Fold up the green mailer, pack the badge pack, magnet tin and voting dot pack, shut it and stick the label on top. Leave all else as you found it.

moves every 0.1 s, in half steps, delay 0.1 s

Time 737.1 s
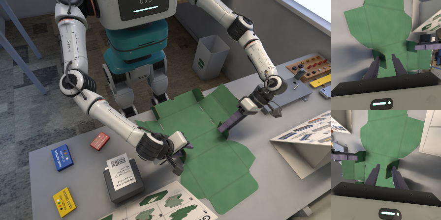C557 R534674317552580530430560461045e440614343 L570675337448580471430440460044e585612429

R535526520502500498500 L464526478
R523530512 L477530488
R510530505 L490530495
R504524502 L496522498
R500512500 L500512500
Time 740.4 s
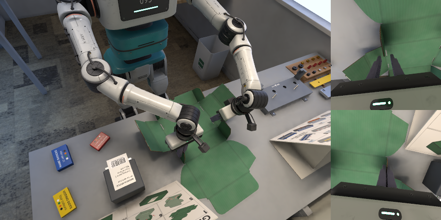C557 R526682314503600493413500451002e454604345 L569679358483594530413500451033e571603412

R496492506473500484500
R493492511462500479500
R491492513456500475500
R489494517452500471500
R487494521446500468500
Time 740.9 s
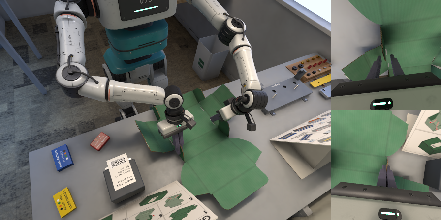C557 R524679316523587457413500452002e435605339 L569679358483594530413500451033e570603411

R488496523446498470500e470520500
R491500521462498479500e494512502
R497504514475500486500e524478498 L500500500500500502500
R501506518481500487500e562428496
R497506512483498489500e591402506 L500500500500500500467
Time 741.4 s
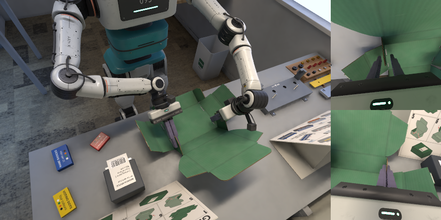C557 R523677321540560431413501451002e437601339 L569679358483594530413500451033e570603411

R492504499490500495500e567426509
R494504494496502500500
hold
hold
L500500498
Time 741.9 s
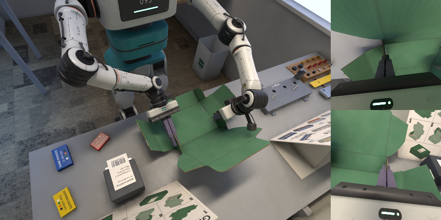C557 R522677322541556428413501451002e445591340 L569679358483594530413501451002e571603411

R498504498498500500538
hold
hold
R500504498
hold
hold
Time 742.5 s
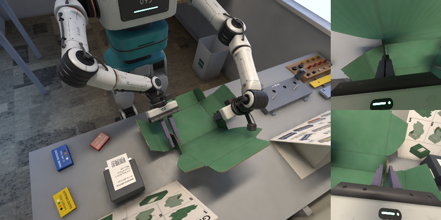C557 R521678321541556428413500451032e445591340 L569679358483594531413501451002e570603411

R496496506
R479472538
R463446567500498504511e492464495 L500502498496500498500
R467444565503488516500 L498506500489498491500
R479456548506478526500 L496512502481494485500
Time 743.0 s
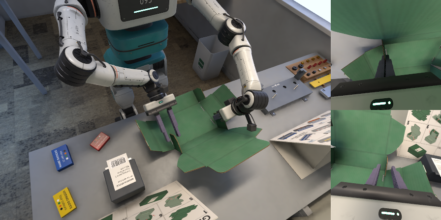C557 R517672329541556428413499450040e444588339 L569679358484594530413501451002e571603411

R487466539508474531500 L494514506477492484500
R490468535509470537514e486418507 L492516507473490480500
R492468533511464543500e487410515 L490520507466486474500
R494470530511462547500e494412523 L488522507462484473500
R493476537510454551518e500418528 L489524509460488473500
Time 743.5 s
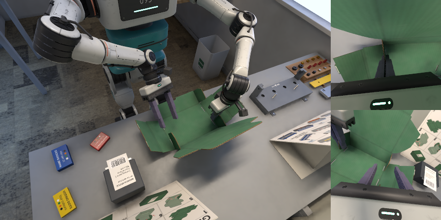C557 R513661340538574444433479428065e440568341 L567682359501600506418504443002e587603427

R488482551508440558500 L492528507454492471500
R477502570502428558527 L492526507462496477500
R464530589496420550500e544476529 L494520504481500489500
R458546587491424541522 L498518500494500496500
R465544571490436531500 L500522500
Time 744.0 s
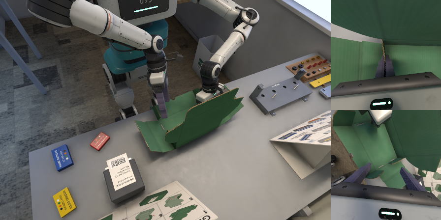C557 R507662360521591464508462408121e449551350 L565687361521594473423500437002e593606438

R477532546493458521500 L500526500
R489514519
R498504502502498502500
R502500498502500500500
hold
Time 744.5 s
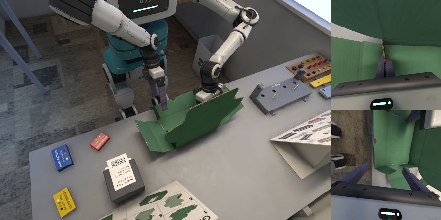C557 R502667368519592466536461415126e453553351 L565687361522594473423499436002e593606439

R495514488496500498500
R480540473485502493500
R480552467483502489500e526546492
R498546470487500491500e517550489
R508526473492500495500e497544480
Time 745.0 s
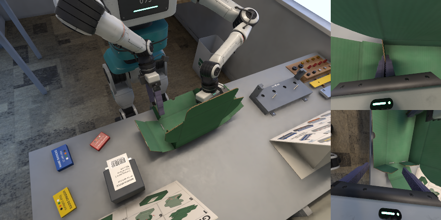C557 R499674364523588458533452419126e456559350 L565687361522594473423499436002e593606438

R510500475e474526476
R514478477500500500500e460506477
R514468475502500502500e459488485
R518468467506500504500
R523474460511500507500e462474495
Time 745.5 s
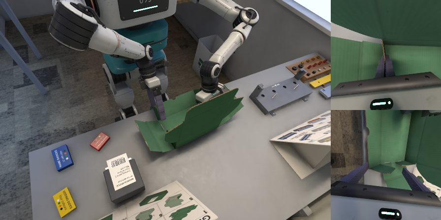C557 R502673358525586456533450420127e450564345 L565687361522594473423499436002e593606438

R525484456515500509500e461494489
R525492456519502509500e465506486
R525500460519502509500e477508490 L500526502500502500500
R524504466519500509500
R518510473519500511500
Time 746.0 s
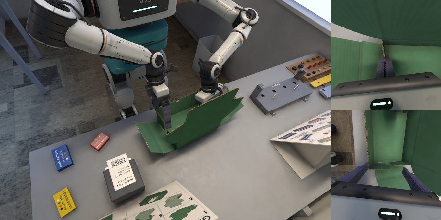C557 R507669348517594470536466413127e441562342 L565687361523593473424500435002e593607438

R513514481521502511500
R509520487523502512500
R507526489523500512500
R506522494517500509500 L500526502
R504512496
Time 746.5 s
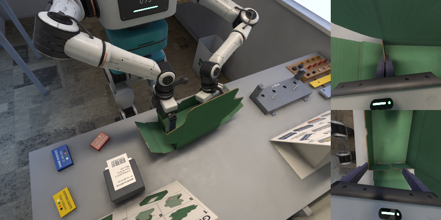C557 R509673345504600492539491409126e441570340 L565687361523593473424500435002e593607438

R502514498
hold
hold
L500512502
L500502502500504500512
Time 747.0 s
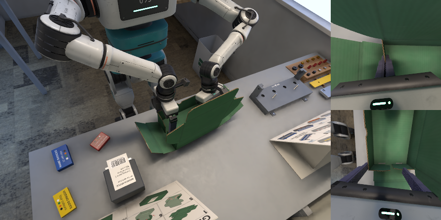C557 R509673345504600492539491408126e441570340 L565687361523593473424500435002e593607438

L500498502
hold
hold
L500492500
L489452513500502500500e510470505
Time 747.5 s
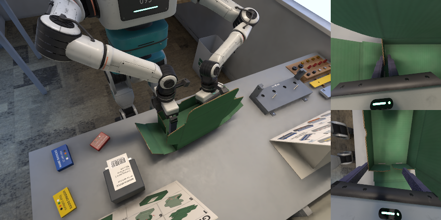C557 R509673344505600491539490408127e441570340 L565687361522593472423500437014e593606439

L480410526502510500513
L480404529512544499500
L484422525522576498518
L495456518526594500500
L505486512528602500516
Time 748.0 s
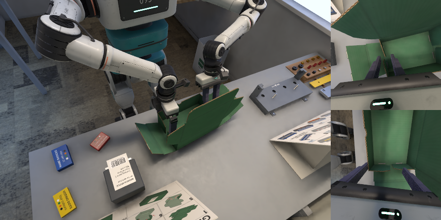C557 R509673344505600491539490408127e441570340 L560667367515595473407504463045e597595443

L510500505526604500500
L510504501526602500516
L510508495526602498500
L509510489524600498506
L507520489520580499500
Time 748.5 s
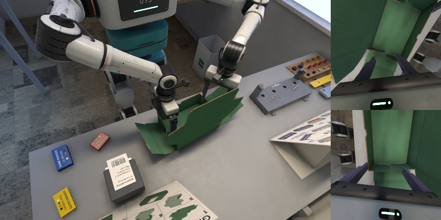C557 R509673344505600491539490408127e441570340 L562666369498600493418502557077e596591441

L505530492512554499500
L504536496506526500500
L502532498502508500500
L500524500
hold
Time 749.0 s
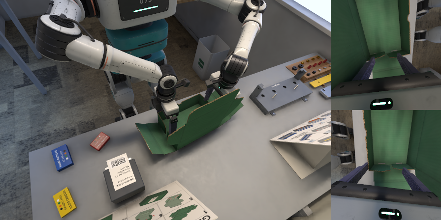C557 R509673344505600491539490408126e442570340 L563671367498600505450495586083e592593433

hold
R494468498506520498474
R487426493507544489460
R484416477507568479460e432446503
R479434461508586475460
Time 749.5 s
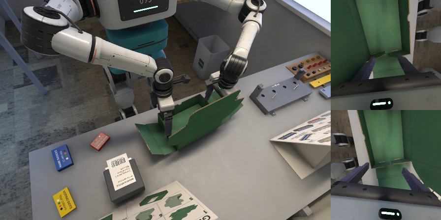C557 R507663343509599492517491402114e436565340 L563671367498600504450496586083e592593433

R464458450514592473460
R448478446522590470460
R438490444528586468466
R434498441530582468476e364552510
R427510439536570465500e359568524
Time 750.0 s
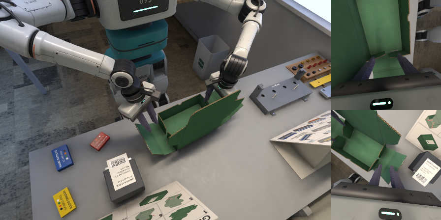C557 R494654329531595493438515423021e407563341 L563671367498600503450496586083e592593433

R424526443539554463500
R435544455541528459500
R451558465537506457510
R493568488529498462500
R544570521522498468517
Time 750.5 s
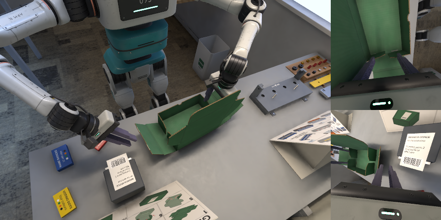C557 R478667318566574514435565461022e378587349 L563671367498600503450496586083e592593433

R567538537518496477500
R563496538517496479507
R563476536513496481500
R563476538511496485507
R567484539513496485500
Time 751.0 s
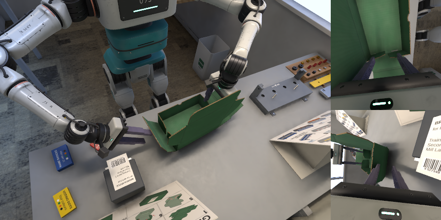C557 R495667328578557526450581470051e385596346 L563671367498600503450496586083e592593433

R571494541513496485508
R573500543509498487500e541524485
R573502541505498492500
R554506532495500508500
R529508516482506525500
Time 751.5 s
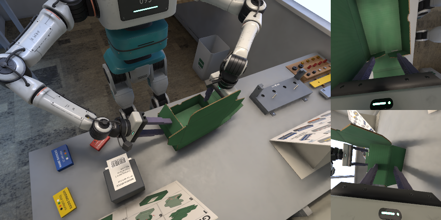C557 R513667339581551530456586474059e395600341 L563671367498600503450496586083e592593433

R515508507471508536500
R510510505467508542497e587360480
R508510503469506540500
R506510500474504532500
R502510498480504526500e596410523
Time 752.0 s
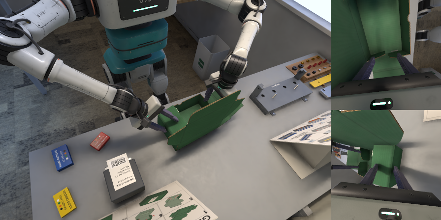C557 R515668340562578509431560459057e413572338 L563671367498600503450496586083e592593433

R502508500483502521500e562454520
R502510500483502519500e553470518
R504510500483502521500e558472520
R504508500483502521500e549482517
R504512500480502524500e549496513
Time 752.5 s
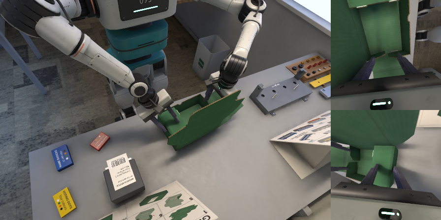C557 R516670341546589494421538452056e433555343 L563671367498600503450496586083e592593433

R504522500470504532500e565516509
R504530498469502536496e573532509
R502536498474502530500e565540507
R496542498477502520490e550544504
R486548501477500510500e534550498
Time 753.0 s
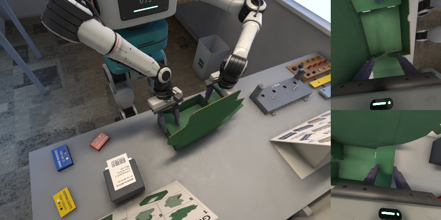C557 R516677340519593468414500449047e451562346 L563671367498600503450496586083e592593433

R482548505476498502488e522554492
R476536506473498494500e509556489
R481524509477498492491e497550486
R486510499488500497500e493534490
R486510495494502504490e496520494 L500522506
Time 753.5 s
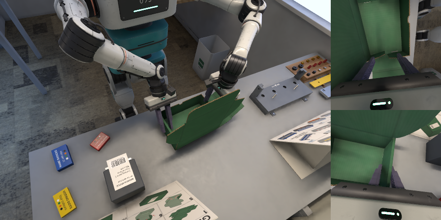C557 R512683342524584451415494448029e453573344 L563671366498600503450497587083e592593433

R483508491e494516494
R483508491497502508490e494514494
R483506491e496512496
R488506495500502506492e483516491
R490508497506502498492e461526483
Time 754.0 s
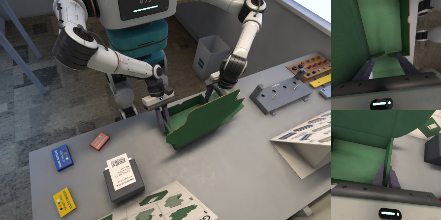C557 R510682341525583451414496449010e447578341 L564671366498600503450497587083e592593433

R496510498508500493495e461528485
R496510498504500498495e481516493
Re494508498
Le498504496
hold
